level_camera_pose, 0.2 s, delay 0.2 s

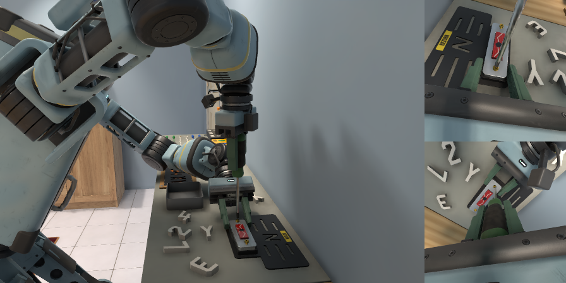R 53 216 745, 1 100 2, 50 -2 86, 29. L 54 361 747, 11 50 -86, -99 1 -12, 42. Base. Camera 381, 0 22 98, 100 1 0
R513554436501600502550498586029 L514590437511550414401501488042 B500500500

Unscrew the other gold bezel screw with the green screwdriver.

R513556437501600501589499547000 L514590437511550414401501488030
